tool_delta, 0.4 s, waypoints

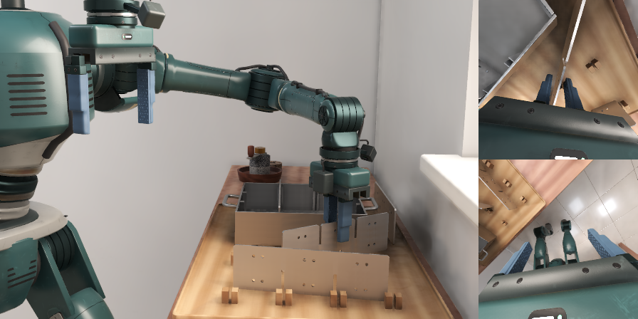R -162 106 834, 0 100 0, -53 0 -85, 110. L 174 337 1083, 0 100 0, 51 0 -86, 24. Base. Camera 397, 0 19 98, 100 0 0

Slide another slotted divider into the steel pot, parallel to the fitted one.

L500500500500500500476 B500500500
